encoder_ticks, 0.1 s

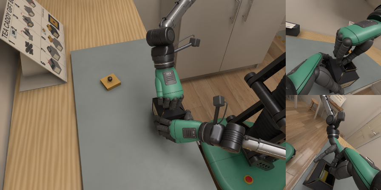R joints 73 21 -77 71 97 -63 -50, 518 26 123, 0 -1 -100, -1 100 -1, 0, tips 15 37 124, 16 53 125, 6 44 65, -9 41 57, -22 40 52. L joints 32 41 -53 94 67 -20 45, 517 33 74, -1 -82 -57, -100 1 0, 93, tips 16 9 124, 21 -99 125, 4 -97 126, -12 -98 122, -28 -93 108. Torso joints 313. Base. Camera 712 455 742, -14 -62 -77, -97 25 -2
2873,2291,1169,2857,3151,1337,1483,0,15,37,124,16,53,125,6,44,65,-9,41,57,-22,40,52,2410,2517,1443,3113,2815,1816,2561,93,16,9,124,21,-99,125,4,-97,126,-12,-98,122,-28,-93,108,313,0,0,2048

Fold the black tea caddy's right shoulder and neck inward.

2874,2290,1169,2854,3152,1336,1481,5,15,32,124,15,61,125,6,44,67,-9,41,59,-21,40,53,2411,2515,1440,3108,2820,1814,2558,77,14,-7,127,20,-91,126,4,-88,126,-12,-97,123,-28,-93,108,313,0,0,2048
